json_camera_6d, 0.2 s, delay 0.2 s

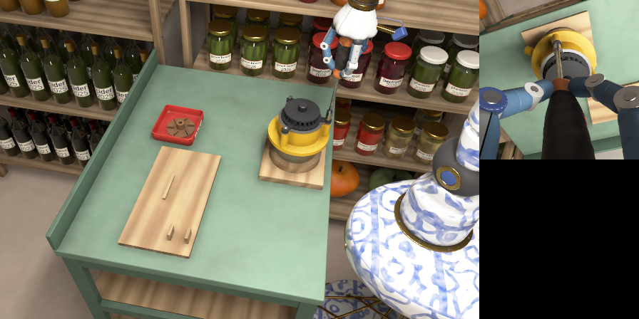R 227 -205 962, -10 68 72, -83 34 -43, 18, tips 0 -14 146, 16 9 145, -16 9 145. Base. Camera 879, 3 -68 -73
{"arm": {"position": [0.227, -0.205, 0.962], "rotation": [0.543, 0.644, -0.538, -0.834, 0.341, -0.433], "gripper": 0.018, "thumb": [0.000, -0.014, 0.146], "index": [0.016, 0.009, 0.145], "middle": [-0.016, 0.009, 0.145]}, "base": [0.000, 0.000, 0.000]}

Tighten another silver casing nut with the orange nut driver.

{"arm": {"position": [0.228, -0.203, 0.962], "rotation": [-0.400, 0.681, -0.613, -0.913, -0.355, 0.201], "gripper": 0.004, "thumb": [0.001, -0.009, 0.143], "index": [-0.010, 0.004, 0.130], "middle": [0.011, 0.002, 0.130]}, "base": [0.000, 0.000, 0.000]}
